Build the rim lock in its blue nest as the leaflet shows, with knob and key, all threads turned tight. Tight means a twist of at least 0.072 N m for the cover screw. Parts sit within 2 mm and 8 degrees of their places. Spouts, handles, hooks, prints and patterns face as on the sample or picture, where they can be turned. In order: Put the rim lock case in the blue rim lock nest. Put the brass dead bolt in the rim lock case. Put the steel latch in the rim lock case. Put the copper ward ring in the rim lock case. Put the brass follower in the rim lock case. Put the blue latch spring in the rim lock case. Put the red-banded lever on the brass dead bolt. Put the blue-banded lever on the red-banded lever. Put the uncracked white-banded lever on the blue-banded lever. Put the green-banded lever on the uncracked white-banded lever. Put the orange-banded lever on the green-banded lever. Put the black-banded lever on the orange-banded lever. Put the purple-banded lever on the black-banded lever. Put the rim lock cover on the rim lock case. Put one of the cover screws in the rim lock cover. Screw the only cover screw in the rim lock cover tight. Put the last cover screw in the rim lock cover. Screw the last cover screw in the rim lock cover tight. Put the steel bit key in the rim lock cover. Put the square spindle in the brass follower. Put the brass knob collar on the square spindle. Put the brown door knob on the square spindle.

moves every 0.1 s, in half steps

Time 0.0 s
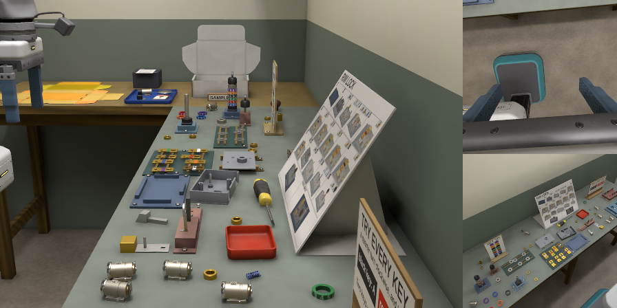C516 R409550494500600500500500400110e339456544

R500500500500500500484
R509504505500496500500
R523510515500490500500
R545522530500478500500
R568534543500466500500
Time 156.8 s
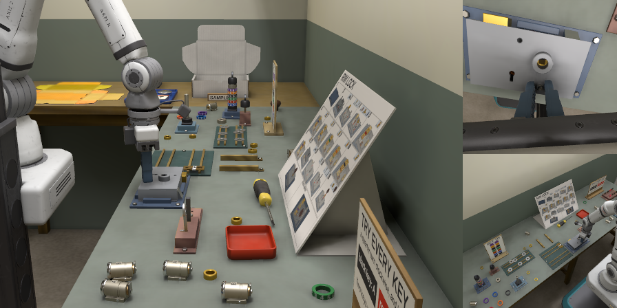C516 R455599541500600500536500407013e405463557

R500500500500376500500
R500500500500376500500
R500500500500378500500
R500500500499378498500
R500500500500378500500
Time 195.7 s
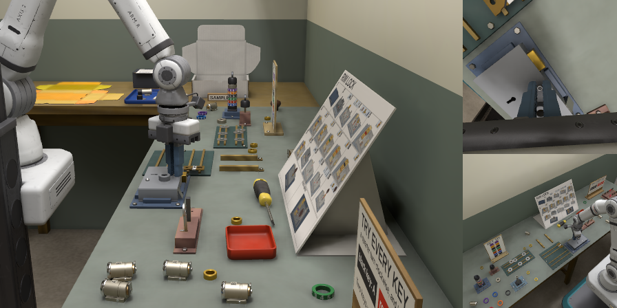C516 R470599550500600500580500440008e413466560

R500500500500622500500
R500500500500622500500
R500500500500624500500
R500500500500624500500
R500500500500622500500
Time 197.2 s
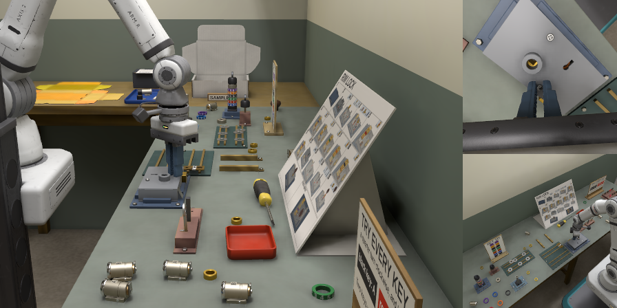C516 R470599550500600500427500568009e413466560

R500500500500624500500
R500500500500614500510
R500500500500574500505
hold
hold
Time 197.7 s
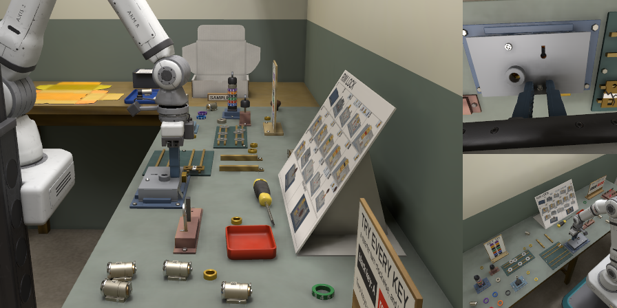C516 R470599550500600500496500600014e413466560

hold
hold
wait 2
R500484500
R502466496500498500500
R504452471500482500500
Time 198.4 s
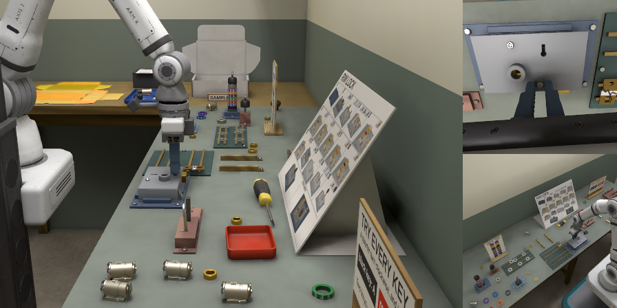C516 R470596550500600500495500600014e411465561

R509450438500462500506
R515458408500442500500
R517470391500430500500
R518480382498426501500
R519482381498424501500
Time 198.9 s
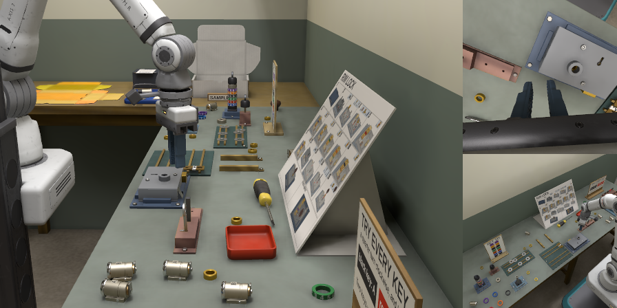C516 R473586526500600500446500584020e409465552

R521482380499422498500
R519484381499422498500
R519486381497424500500
R519488387498426501500
R517494401498436501500
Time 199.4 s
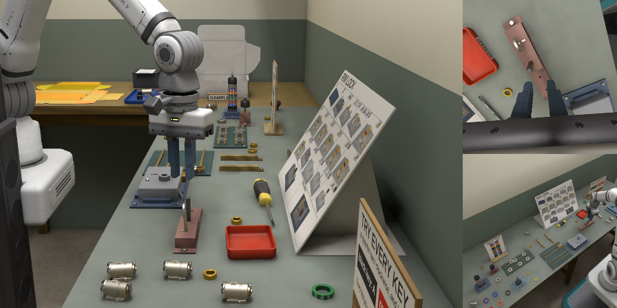C516 R479582494500600500405500531020e414472538

R513498420499448498500
R508506447499464498500
R505510468500478500500
R503510485498490501500
hold
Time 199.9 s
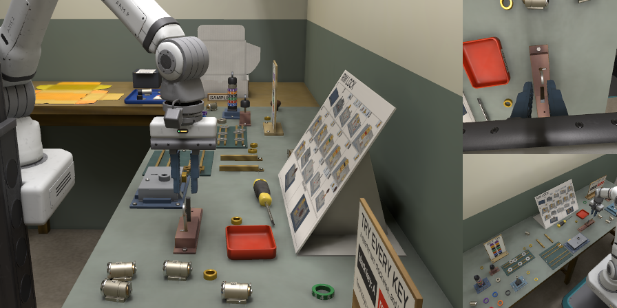C516 R481583481500600500400500501020e418477530

hold
hold
R497514503
R493528503
R494538502
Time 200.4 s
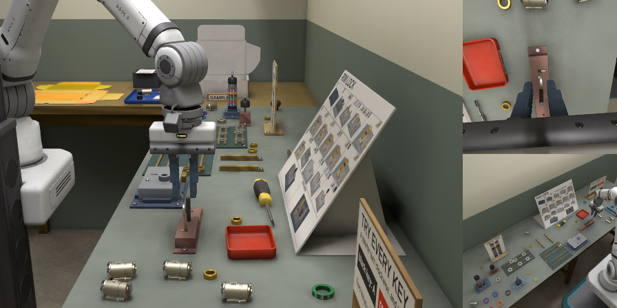C516 R480586481500600500400500501020e418478530

R498540501
R500532500
R500520500
R500510500
hold
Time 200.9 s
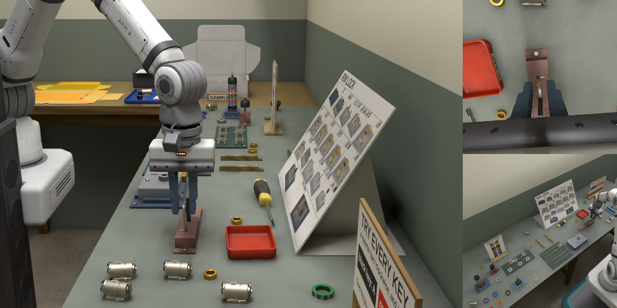C516 R480593481500600500400500501020e420480528

hold
R500498500502500499481
hold
R500500500
hold
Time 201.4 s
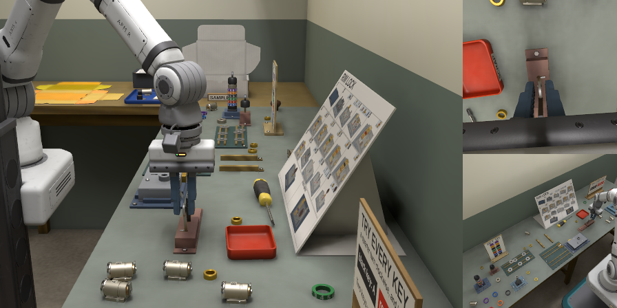C516 R480593481501600500400501501010e420480528

hold
hold
hold
hold
R497482500
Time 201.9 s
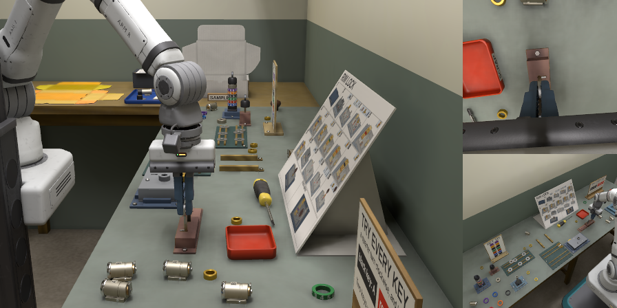C516 R481593481501600500400501501004e420480528

R496462501498498501500
R489438499498490501500
R480428504498482501500
R464444532500472500500
R452470568501466502500
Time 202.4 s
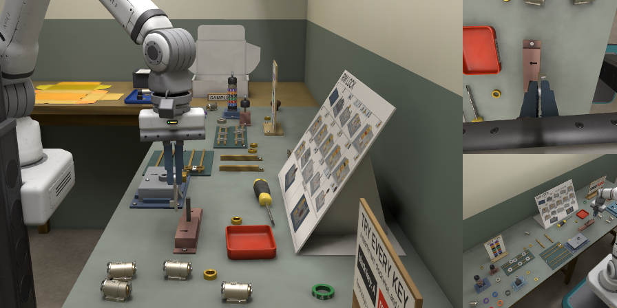C516 R475579486501600500401501485004e413473533

R453488597
R464494614500498500500
R472498624500508500500
R474498627501512502500
R476498625501514502500
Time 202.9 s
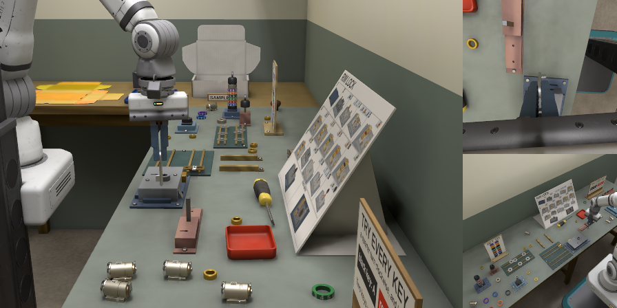C516 R465578516500600499401500486004e401463550

R476500625503514500500
R476500625502516499500
R477502621502516499500
R480508606501514502500
R484516585501510502500
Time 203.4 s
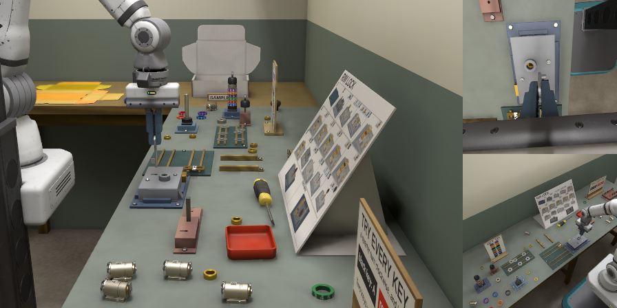C516 R460579545500600499400500497004e392458563

R492522553503506500500
R497524525502504499500
R501516507
hold
hold
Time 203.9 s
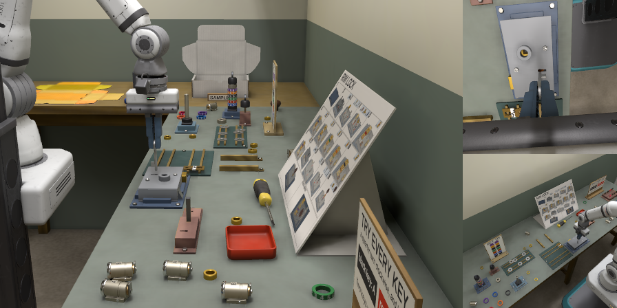C516 R458583552501600500400501500004e393459564

hold
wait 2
R499500498501500502500
R500504497
R500510497
R500516500
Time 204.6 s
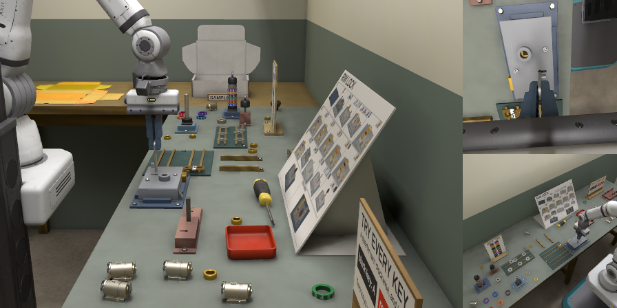C516 R458584551500600501400500500004e394459564

R500524500
R500528500
R500526500
R498524501
R497518500
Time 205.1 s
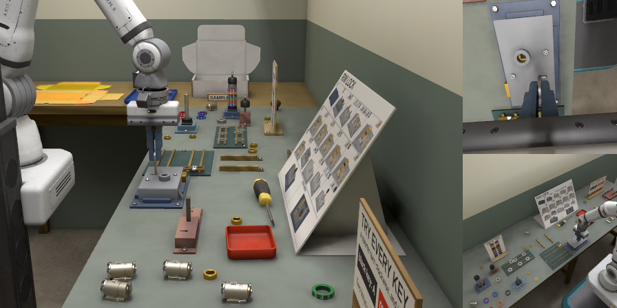C516 R458591552500600501400500500004e400461563

R497512500
hold
hold
hold
R500500500501500502511
hold
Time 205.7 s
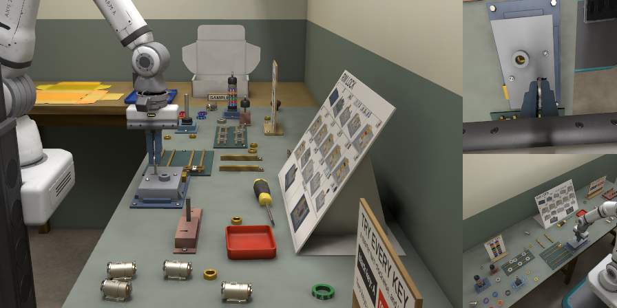C516 R458592551500600501400500500004e400461562

hold
hold
R500498500
hold
hold
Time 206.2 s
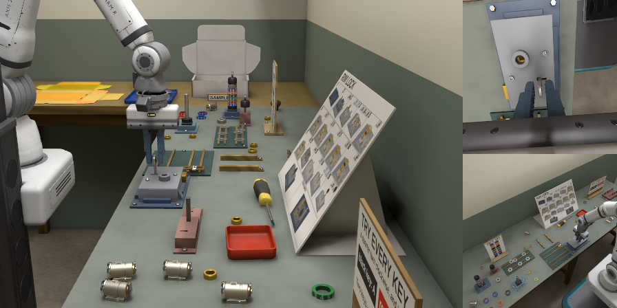C516 R458592551500600501400500500015e400461562

hold
hold
hold
R500484500
R500468497
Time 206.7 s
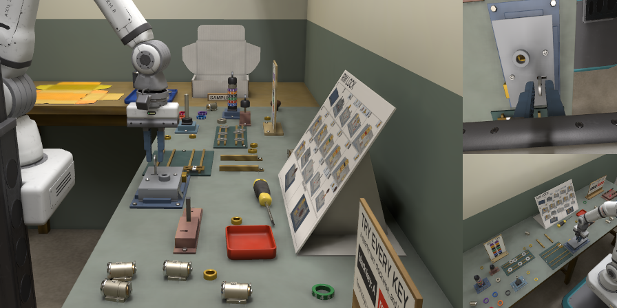C516 R458591551500600501400500500015e400461563

R503456487
R510454471500500500503
R524464444
R531478418
R539492399
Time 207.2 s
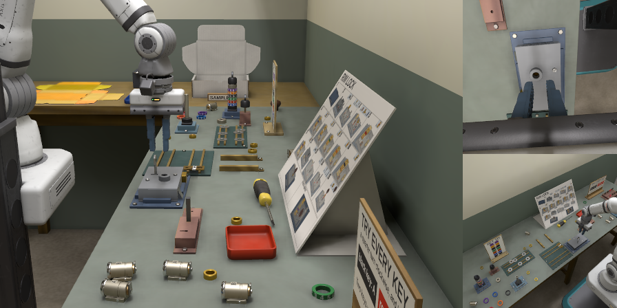C516 R463581537500600501400500500018e396460560

R543496391
R544500387
R545502384
R544504387
R541504392497500500500
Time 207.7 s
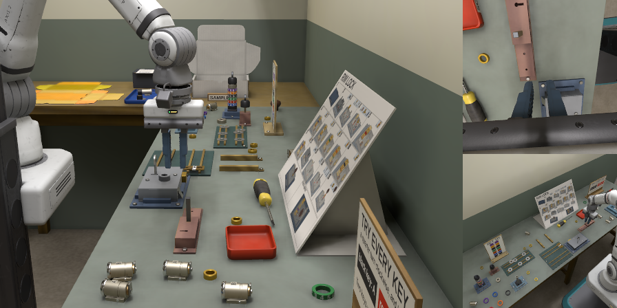C516 R474581510499600502400499500018e409467546

R537508406
R531512424
R521514450499500498500
R510514471
R504510489
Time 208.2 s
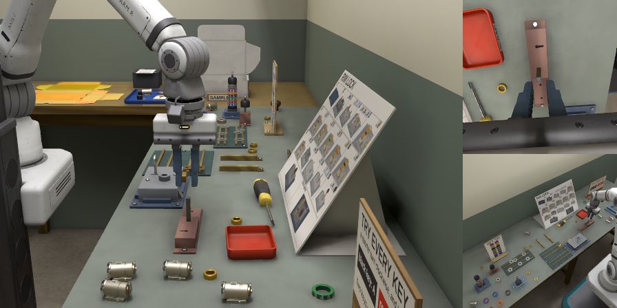C516 R481584493500600501400500501018e416474536

R502504496
hold
hold
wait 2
R500514503
R501530504
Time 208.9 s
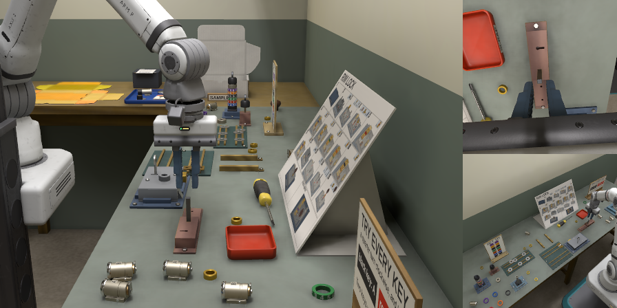C516 R481586492500600500400500501018e417474536

R501542504
R501540502
R500532500
R500520500
R500510500
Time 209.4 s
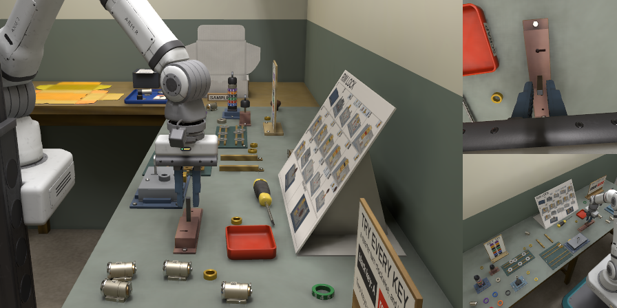C516 R481594493500600500400500501018e421478533

R500504500
hold
R500500500500500500482
hold
hold
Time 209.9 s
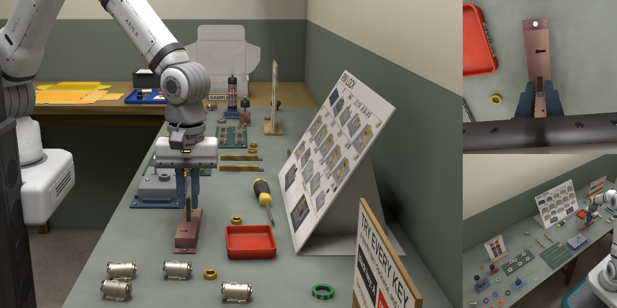C516 R481595493500600500400500501009e421478533

hold
hold
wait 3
R498482501
R498464504
R494446515
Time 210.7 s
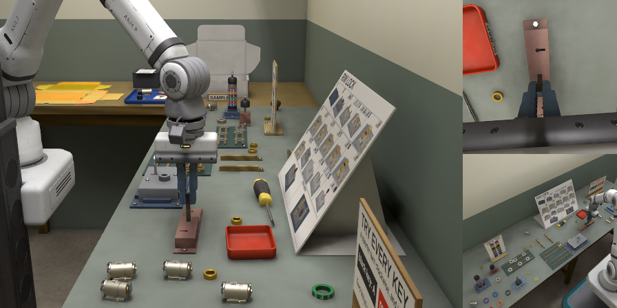C516 R481592493500600500400500501007e419476534

R488440536
R477448570
R469462598
R463476613500498500500
R461484617
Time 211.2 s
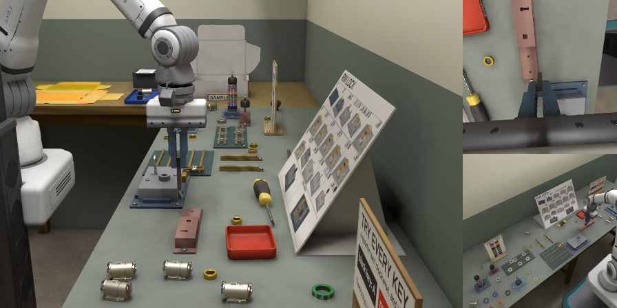C516 R474580512500600500400500500007e408466548

R461490617
R463494613
R469500598
R473506578
R485516548
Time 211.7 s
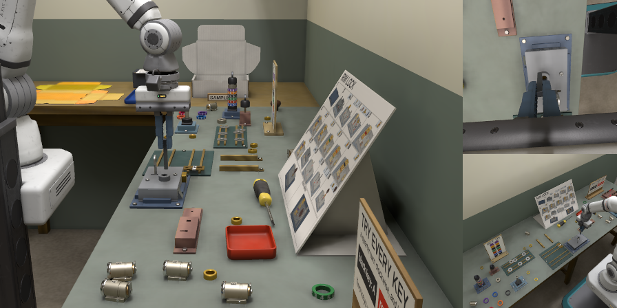C516 R466579537500600500400500500007e397460560

R493520523
R498516507
R498506501500498500500
hold
hold
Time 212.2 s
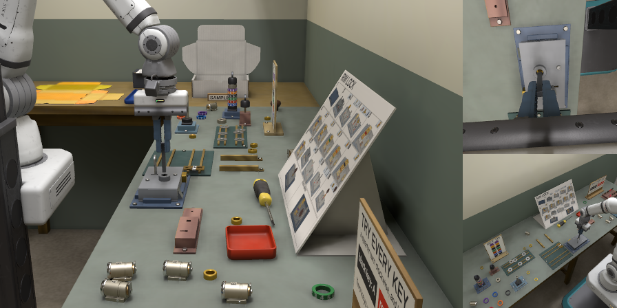C516 R464582542500600500400500499007e398460560

R502500499
R502504499503500500500
R500510500
R500514500
R500518500
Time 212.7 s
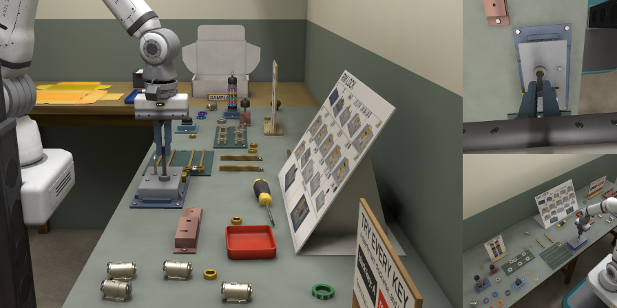C516 R464585542500600501400500499007e400461560

R500524500
R500526500
R500526500
R500526500
R500526500
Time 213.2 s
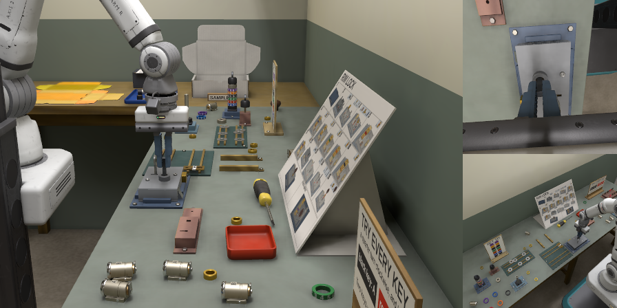C516 R464592542500600501400500499007e405463558

R500520500
R500514500
hold
R500502500
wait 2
R498500501
R497500500500500500510
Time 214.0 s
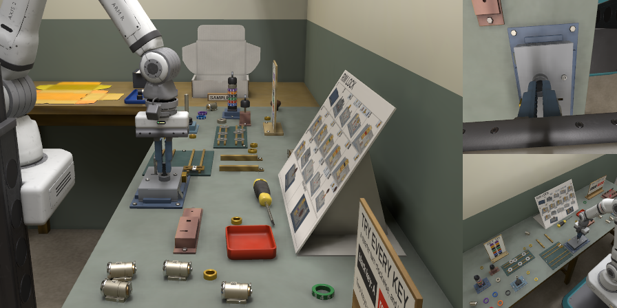C516 R464594542500600501400500499007e407464558

hold
hold
hold
hold
hold
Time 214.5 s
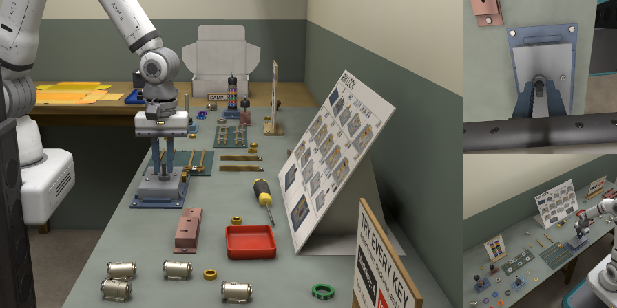C516 R464594542500600501400500499017e407464558

hold
hold
hold
hold
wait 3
R500480500
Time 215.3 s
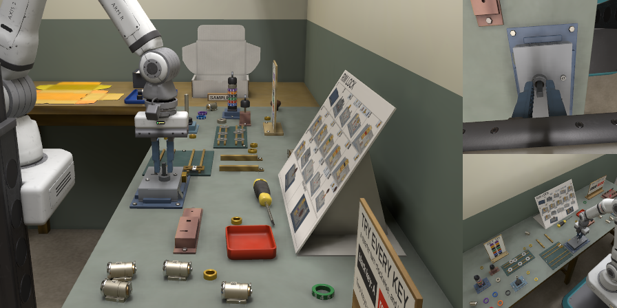C516 R464594542500600501400500499017e407464558

R503462503
R516450513
R534452526500498500519
R561470543
R579492562500496500500
